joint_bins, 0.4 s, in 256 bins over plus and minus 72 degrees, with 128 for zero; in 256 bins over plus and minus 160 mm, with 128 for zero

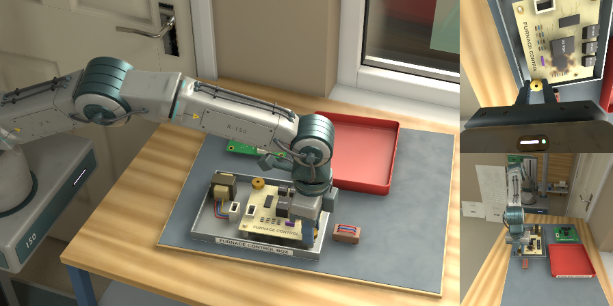R joints 4 55 19 55 -16 72 -167, 732 56 56, 1 0 -100, 0 100 0, 24. Torso joints 512. Base. Camera 1000 -872 1122, -31 68 -67, 93 37 -5

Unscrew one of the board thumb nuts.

146 138 174 128 88 137 122 41 128 128 128 128
